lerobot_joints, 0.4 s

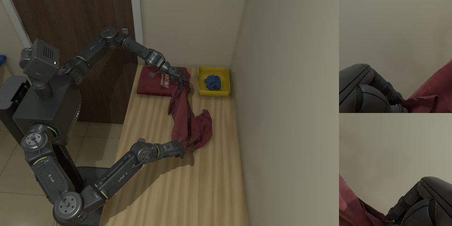R joints 85 52 -77 103 59 -42 33, 628 -142 315, 38 21 -90, 79 43 44, 0, tips 13 26 104, 18 38 104, 4 37 105, -11 38 102, -23 39 92. L joints 111 65 -111 103 67 -28 36, 623 262 314, 42 -15 -90, -84 30 -44, 0, tips 13 -32 105, 18 -43 106, 3 -43 105, -11 -40 103, -23 -40 92. Torso joints 737. Base. Camera 628 -743 1265, -4 65 -76, 100 7 1
{"right_j1.pos": 85.3, "right_j2.pos": 52.1, "right_j3.pos": -77.4, "right_j4.pos": 102.8, "right_j5.pos": 59.4, "right_j6.pos": -42.0, "right_j7.pos": 33.1, "right_grip.pos": 0, "right_thumb_x.pos": 13.1, "right_thumb_y.pos": 25.6, "right_thumb_z.pos": 103.7, "right_index_x.pos": 17.6, "right_index_y.pos": 37.8, "right_index_z.pos": 104.0, "right_middle_x.pos": 3.5, "right_middle_y.pos": 36.8, "right_middle_z.pos": 104.7, "right_ring_x.pos": -10.8, "right_ring_y.pos": 38.2, "right_ring_z.pos": 102.2, "right_little_x.pos": -23.5, "right_little_y.pos": 39.4, "right_little_z.pos": 91.9, "left_j1.pos": 111.4, "left_j2.pos": 65.2, "left_j3.pos": -110.9, "left_j4.pos": 103.0, "left_j5.pos": 66.7, "left_j6.pos": -27.8, "left_j7.pos": 36.0, "left_grip.pos": 0, "left_thumb_x.pos": 13.4, "left_thumb_y.pos": -32.1, "left_thumb_z.pos": 105.1, "left_index_x.pos": 18.1, "left_index_y.pos": -43.0, "left_index_z.pos": 105.8, "left_middle_x.pos": 3.3, "left_middle_y.pos": -42.7, "left_middle_z.pos": 105.4, "left_ring_x.pos": -10.9, "left_ring_y.pos": -39.8, "left_ring_z.pos": 102.8, "left_little_x.pos": -23.2, "left_little_y.pos": -39.7, "left_little_z.pos": 91.7, "t1.pos": 736.6, "forward.pos": 0.0, "left.pos": 0.0, "turn_left.pos": 0.0}

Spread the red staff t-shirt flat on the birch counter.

{"right_j1.pos": 88.7, "right_j2.pos": 58.2, "right_j3.pos": -72.0, "right_j4.pos": 106.3, "right_j5.pos": 59.7, "right_j6.pos": -42.2, "right_j7.pos": 35.0, "right_grip.pos": 0, "right_thumb_x.pos": 18.3, "right_thumb_y.pos": 63.7, "right_thumb_z.pos": 81.5, "right_index_x.pos": 13.9, "right_index_y.pos": 16.0, "right_index_z.pos": 90.2, "right_middle_x.pos": 4.7, "right_middle_y.pos": 26.9, "right_middle_z.pos": 98.2, "right_ring_x.pos": -10.8, "right_ring_y.pos": 39.0, "right_ring_z.pos": 102.2, "right_little_x.pos": -23.4, "right_little_y.pos": 40.1, "right_little_z.pos": 91.9, "left_j1.pos": 116.0, "left_j2.pos": 68.9, "left_j3.pos": -105.8, "left_j4.pos": 104.3, "left_j5.pos": 68.7, "left_j6.pos": -29.2, "left_j7.pos": 33.9, "left_grip.pos": 0, "left_thumb_x.pos": 19.5, "left_thumb_y.pos": -74.9, "left_thumb_z.pos": 76.3, "left_index_x.pos": 14.4, "left_index_y.pos": -16.8, "left_index_z.pos": 90.8, "left_middle_x.pos": 4.7, "left_middle_y.pos": -31.1, "left_middle_z.pos": 98.0, "left_ring_x.pos": -10.0, "left_ring_y.pos": -38.4, "left_ring_z.pos": 102.3, "left_little_x.pos": -23.1, "left_little_y.pos": -39.9, "left_little_z.pos": 91.7, "t1.pos": 736.7, "forward.pos": 0.0, "left.pos": 0.0, "turn_left.pos": 0.0}
